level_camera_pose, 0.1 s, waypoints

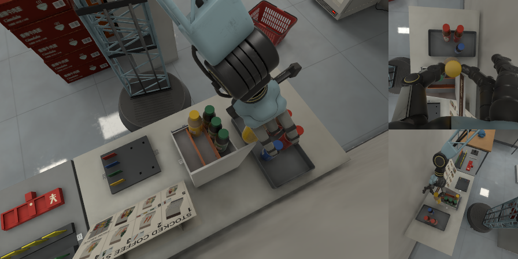R 166 495 240, 39 91 13, 40 -4 -91, 31, tips 0 -29 175, 30 95 176, 0 25 177, -30 97 176. Base. Camera 902, -4 93 38, 100 4 0
R541624310539591513540496409031t500500500i500500500m500500500r500500500 B500500500

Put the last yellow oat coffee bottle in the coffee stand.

R529621312533591524565497424017t500520493i500501500m500471488
